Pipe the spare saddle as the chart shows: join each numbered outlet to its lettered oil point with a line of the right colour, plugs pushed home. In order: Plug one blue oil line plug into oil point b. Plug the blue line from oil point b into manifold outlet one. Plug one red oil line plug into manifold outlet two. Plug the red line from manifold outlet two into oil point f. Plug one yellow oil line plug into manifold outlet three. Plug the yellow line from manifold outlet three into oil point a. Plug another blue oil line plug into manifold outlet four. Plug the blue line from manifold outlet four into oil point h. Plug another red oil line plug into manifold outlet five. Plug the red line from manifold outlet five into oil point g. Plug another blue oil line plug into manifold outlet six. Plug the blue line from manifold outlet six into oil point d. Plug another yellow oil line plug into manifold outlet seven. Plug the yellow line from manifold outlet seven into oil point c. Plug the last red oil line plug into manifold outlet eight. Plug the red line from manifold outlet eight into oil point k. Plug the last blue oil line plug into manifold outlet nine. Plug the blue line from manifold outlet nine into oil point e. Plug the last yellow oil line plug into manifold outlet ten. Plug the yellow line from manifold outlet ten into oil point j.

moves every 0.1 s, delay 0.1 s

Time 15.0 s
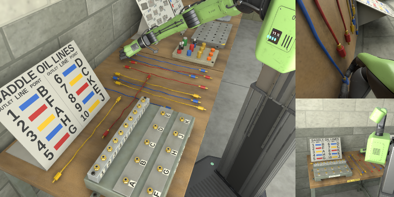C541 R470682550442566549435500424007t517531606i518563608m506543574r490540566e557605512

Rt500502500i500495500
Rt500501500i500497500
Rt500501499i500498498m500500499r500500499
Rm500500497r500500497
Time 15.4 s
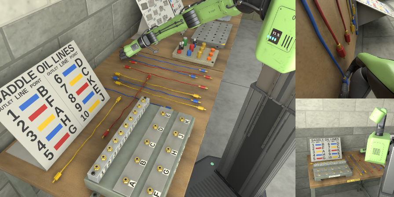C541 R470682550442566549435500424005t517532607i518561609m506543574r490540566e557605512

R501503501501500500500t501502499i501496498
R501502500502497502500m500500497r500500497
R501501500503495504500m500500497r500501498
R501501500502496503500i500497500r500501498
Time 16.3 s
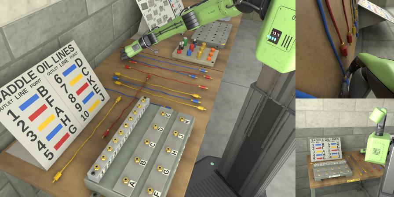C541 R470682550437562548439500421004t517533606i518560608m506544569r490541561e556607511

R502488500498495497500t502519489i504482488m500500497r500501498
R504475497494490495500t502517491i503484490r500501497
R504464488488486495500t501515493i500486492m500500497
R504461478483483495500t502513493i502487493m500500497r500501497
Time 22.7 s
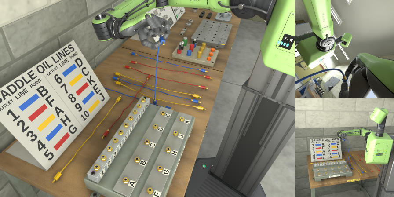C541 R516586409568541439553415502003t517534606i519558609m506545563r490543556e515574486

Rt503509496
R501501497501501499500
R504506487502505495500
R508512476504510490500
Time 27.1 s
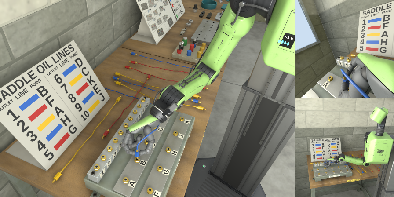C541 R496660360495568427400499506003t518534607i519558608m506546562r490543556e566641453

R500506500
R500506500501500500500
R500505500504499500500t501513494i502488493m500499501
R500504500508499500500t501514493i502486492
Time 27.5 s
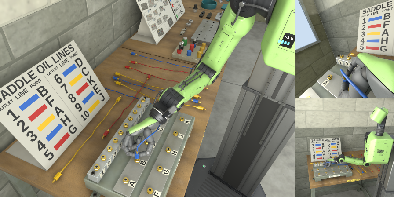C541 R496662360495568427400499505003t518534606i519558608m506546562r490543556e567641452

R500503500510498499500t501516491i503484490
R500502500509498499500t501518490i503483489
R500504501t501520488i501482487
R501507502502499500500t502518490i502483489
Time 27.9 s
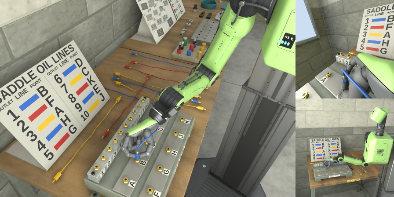C541 R496663360497576435400499503002t518534607i520558609m506545563r490543556e565641449

Rt502520488i503481487
Rt502521487
R501506502
Ri503480486
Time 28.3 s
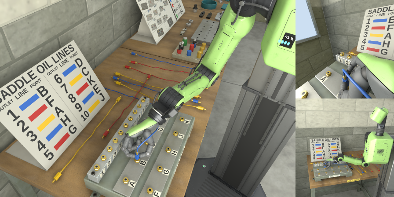C541 R496663360497577436400498502002t519534607i519558609m506545563r490543556e566641449

Rt502522487
R500503501499502498500
R500501501498503498500
R500502501
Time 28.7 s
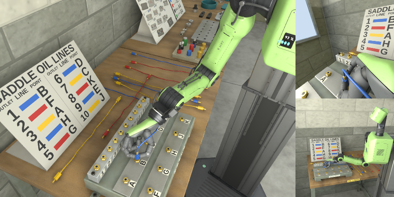C541 R496663360497577436400499502002t518534607i519558609m506545563r490543556e566641449

R500504501t502523486i504479485
R501507502
R502510503500500499500
R502512503
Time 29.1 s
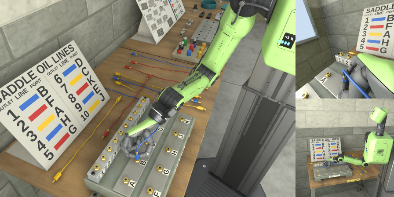C541 R496663360497575434400499504002t518534607i519558609m506545563r490543556e566641449

R502514503
R501515503
R502513503
R502514503
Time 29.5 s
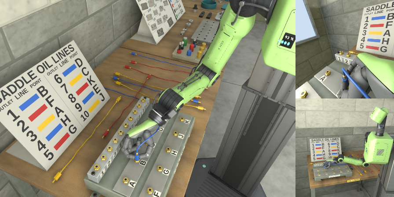C541 R496665360497575434400499503002t519534606i519559609m506545563r490543556e566641450

R502515503
hold
R501514503
R500510502
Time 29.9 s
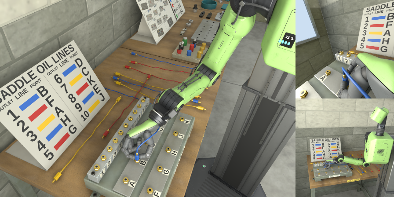C541 R496665360497574433400499503002t520535606i519559609m506545563r490543556e566641450

R499505501
R499502500
R499501500
R500504500
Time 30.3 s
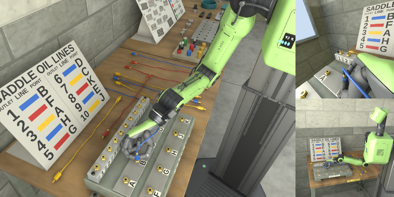C541 R496665360498576435400500503002t519535606i518559609m506545563r490543556e566642450

R500508501
R501512502
R501513502501500499500
R500510502
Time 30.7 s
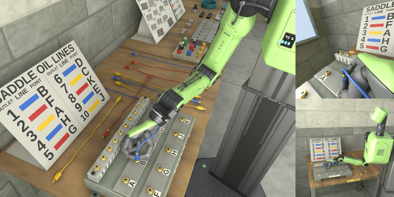C541 R496665360497575433400499503002t520535606i518559609m506545563r490543556e566641450

R500506501
R500505501
hold
hold
Rt500511494i502488493
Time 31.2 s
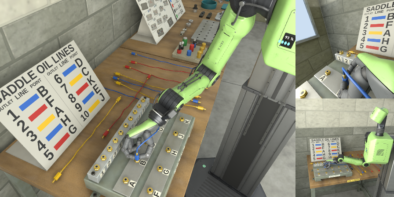C541 R496665360497575434400499503002t520535606i518559609m506545563r490543556e566642450

Rt500499500i500499500
Rt500498500i500501500
Rt500497501i500503500
Rt500496501i500504500
R500501500t499494499i499510500m500499503r500499502
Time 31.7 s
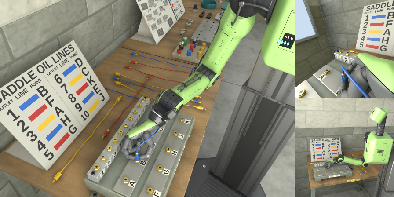C541 R496666360498576435400500503005t520533606i518560609m506545563r490543556e566642450

Rt498494500i499507499m500500506r500498506
Rt498497500i499504499m500500506r500497507
Rm500500506r500498506
Rt499500500m500499505r500499504
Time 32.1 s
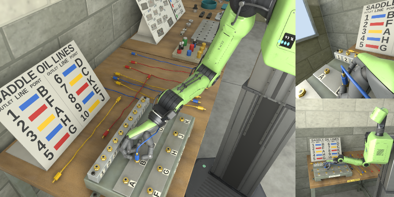C541 R496667360498576435400500504015t518526606i517568608m506544568r490541561e566642450

R501496506500501501500m500499504r500500503
R502489518m500500503
R508484531502500503500
R516482539506498504500
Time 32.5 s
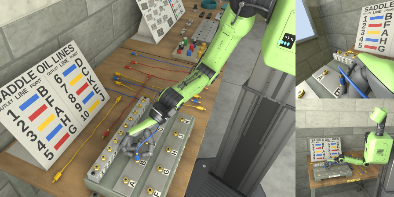C541 R496664364497576435400499504014t517526606i517568608m506543573r490540565e566641454

R517480544512495506500
R509477546519494508500
R501477549524495508500
R496482553527498507500
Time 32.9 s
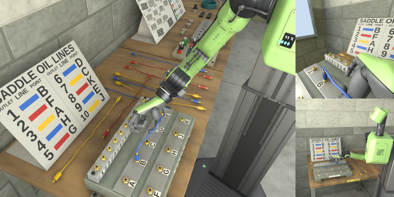C541 R501656383494585448400491497014t517526606i517568608m506544574r490540566e560631475

R494488556527502505500
R494491557527504505500
R496494558526506504500
R498497558525508503500
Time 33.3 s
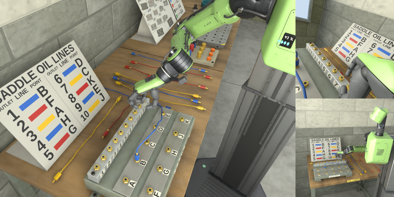C541 R499650407486598484401484493014t517526606i517568608m506544574r490540566e544611491

R502503558523510502500
R507511557520510500500
R514520554515511497500
R519528551509511495500
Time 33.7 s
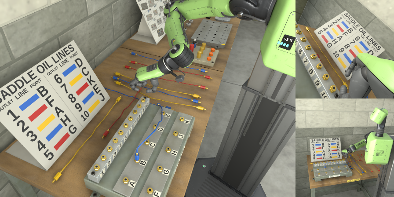C541 R500651433483597517401483500014t517526606i517568608m506544574r490540566e534592498

R522532545503511494500
R523533538499510493500
R521530529496509493500
R517524522496507494500
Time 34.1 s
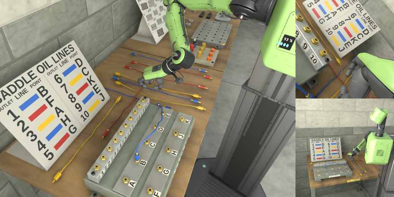C541 R509664452494597525401491514014t517526606i517568608m506544574r490540566e533582502

R512516515497505496500
R506507507
hold
hold
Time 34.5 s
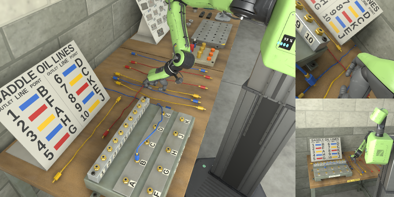C541 R514671459501598520402497521014t517526606i517568608m506544574r490540566e534580503

B499500502
B495500511
B487500528
B479499546
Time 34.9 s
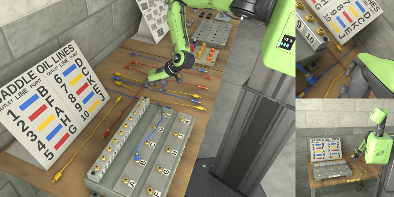C541 R514671458501598520402497520014t517526606i517568608m506544574r490540566e534580503

R501499500 B474499556
B473499556
B477499548
B484499534
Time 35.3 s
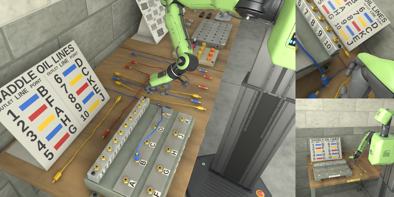C541 R516671449498598520400497506014t517526606i517568608m506544574r490540566e529580497

R499501499 B493500514
hold
R500500500
hold
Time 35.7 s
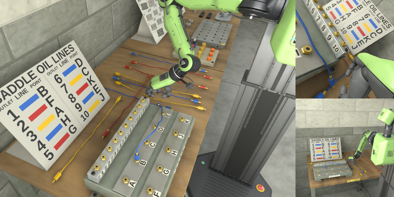C541 R517671446497598520400497499014t517526606i517568608m506544574r490540566e528580494

hold
hold
hold
hold
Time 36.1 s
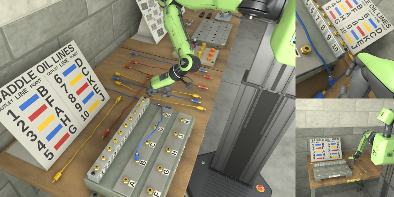C541 R517671446497598520400497500014t517526606i517568608m506544574r490540566e527580494

R501508498499500498500
R501516495498499496500
R501518494498500496500
R500516493499500497500
